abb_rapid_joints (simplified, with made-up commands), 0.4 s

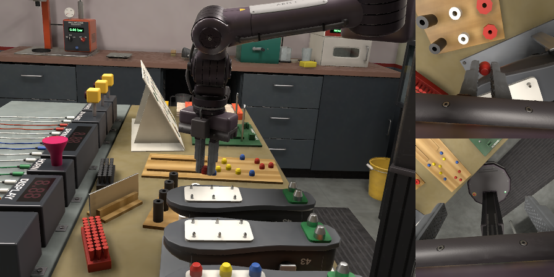R joints 148 11 -101 98 -84 55 174, 376 23 589, 0 0 -100, 0 -100 0, 110. L joints -58 56 53 90 -79 -17 -21, 213 618 158, 1 0 -100, -99 -16 -1, 15. Torso joints 938. Base. Camera -238 1269 487, 54 -78 -32, -81 -58 5
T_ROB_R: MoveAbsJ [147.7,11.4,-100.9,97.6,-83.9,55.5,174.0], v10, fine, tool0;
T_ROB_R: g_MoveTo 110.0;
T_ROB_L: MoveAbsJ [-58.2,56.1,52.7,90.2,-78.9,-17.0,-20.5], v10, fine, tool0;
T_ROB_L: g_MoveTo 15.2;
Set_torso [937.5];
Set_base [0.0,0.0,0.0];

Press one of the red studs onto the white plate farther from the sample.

T_ROB_L: MoveAbsJ [-57.2,58.6,56.8,75.4,-80.7,-14.9,-17.4], v200, fine, tool0;
T_ROB_L: g_MoveTo 0.1;
Set_base [0.0,0.1,0.0];
